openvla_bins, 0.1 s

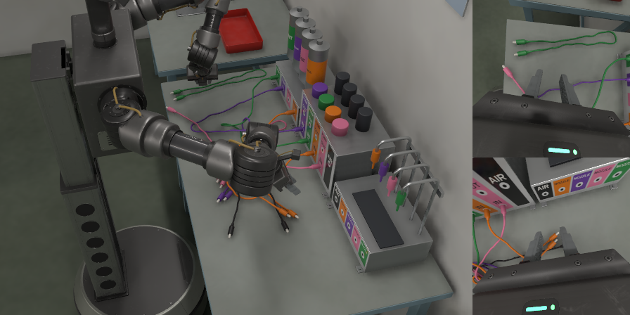R 177 87 1703, 57 49 66, 22 68 -69, 34. L -124 -291 2096, -2 17 98, 100 -4 3, 34. Base. Camera 1420, -1 -71 -70

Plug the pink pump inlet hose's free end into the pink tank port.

128 128 128 128 128 128 79 118 132 129 127 113 112 80 128 128 128
